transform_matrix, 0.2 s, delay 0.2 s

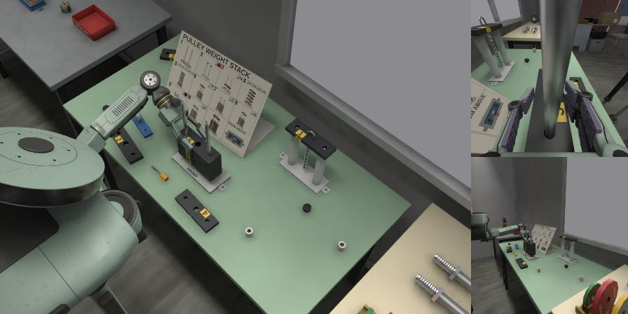R 630 186 155, -1 -91 -42, -100 0 2, 54. Base. Camera 84 -603 1418, 39 42 -82, 73 -69 -1
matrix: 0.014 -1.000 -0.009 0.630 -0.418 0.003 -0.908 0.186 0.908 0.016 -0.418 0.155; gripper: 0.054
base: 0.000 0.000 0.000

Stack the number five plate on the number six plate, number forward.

matrix: 0.014 -1.000 -0.009 0.629 -0.419 0.003 -0.908 0.185 0.908 0.016 -0.418 0.153; gripper: 0.068
